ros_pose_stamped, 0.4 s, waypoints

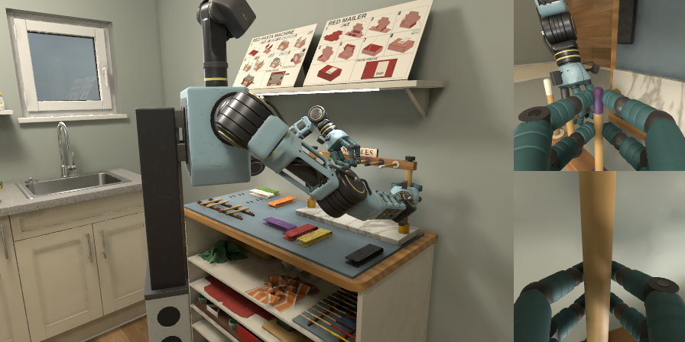R 704 47 1059, 69 72 0, -72 69 0, 6, tips 19 -11 131, 19 11 131, -19 10 131, -19 -12 132. L 542 133 1151, 30 -64 -71, -31 63 -71, 4, tips 19 9 131, 19 -11 131, -19 -10 131, -19 9 130. Base. Camera -85 -911 1368, 25 95 -20, 96 -26 -2
right_pose: {position: {x: 0.7035, y: 0.0475, z: 1.0594}, orientation: {x: -0.278, y: 0.651, z: 0.280, w: 0.649}}
right_gripper: {position: 0.0057}
right_thumb: {thumb_x: 0.0186, thumb_y: -0.0112, thumb_z: 0.1308}
right_index: {index_x: 0.0186, index_y: 0.0107, index_z: 0.1311}
right_middle: {middle_x: -0.0186, middle_y: 0.0105, middle_z: 0.1314}
right_ring: {ring_x: -0.0186, ring_y: -0.0121, ring_z: 0.1316}
left_pose: {position: {x: 0.5415, y: 0.1330, z: 1.1510}, orientation: {x: -0.207, y: 0.900, z: -0.374, w: 0.080}}
left_gripper: {position: 0.0036}
left_thumb: {thumb_x: 0.0188, thumb_y: 0.0087, thumb_z: 0.1306}
left_index: {index_x: 0.0186, index_y: -0.0111, index_z: 0.1307}
left_middle: {middle_x: -0.0186, middle_y: -0.0105, middle_z: 0.1307}
left_ring: {ring_x: -0.0186, ring_y: 0.0093, ring_z: 0.1304}
base: {forward: 0.0000, left: 0.0000, turn_left: 0.000}

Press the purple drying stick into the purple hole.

right_pose: {position: {x: 0.7030, y: 0.0470, z: 1.0596}, orientation: {x: -0.278, y: 0.651, z: 0.280, w: 0.649}}
right_gripper: {position: 0.0047}
right_thumb: {thumb_x: 0.0186, thumb_y: -0.0104, thumb_z: 0.1313}
right_index: {index_x: 0.0186, index_y: 0.0106, index_z: 0.1314}
right_middle: {middle_x: -0.0186, middle_y: 0.0104, middle_z: 0.1317}
right_ring: {ring_x: -0.0186, ring_y: -0.0093, ring_z: 0.1306}
left_pose: {position: {x: 0.5585, y: 0.1412, z: 1.1533}, orientation: {x: -0.215, y: 0.899, z: -0.376, w: 0.072}}
left_gripper: {position: 0.0000}
left_thumb: {thumb_x: 0.0188, thumb_y: -0.0084, thumb_z: 0.1218}
left_index: {index_x: 0.0186, index_y: 0.0154, index_z: 0.1152}
left_middle: {middle_x: -0.0186, middle_y: 0.0166, middle_z: 0.1151}
left_ring: {ring_x: -0.0186, ring_y: -0.0169, ring_z: 0.1149}
